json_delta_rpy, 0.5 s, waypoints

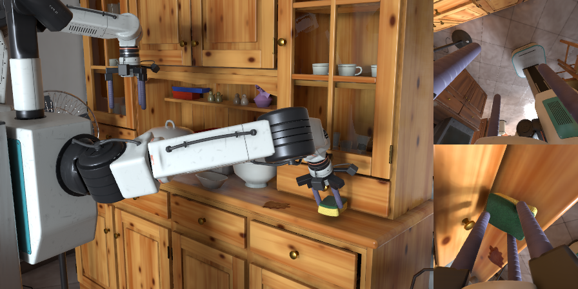R 779 -429 57, 53 -4 -85, -36 -92 -18, 58. L 540 182 340, 0 0 -100, -17 -99 0, 116. Camera -558 -1005 536, 78 59 -21, 60 -80 -2

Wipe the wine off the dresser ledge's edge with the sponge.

{"right": {"position": {"x": 0.7, "y": 99.9, "z": -17.8}, "rotation": {"roll": 0.4, "pitch": -0.1, "yaw": 2.8}, "grip": 0.49}}
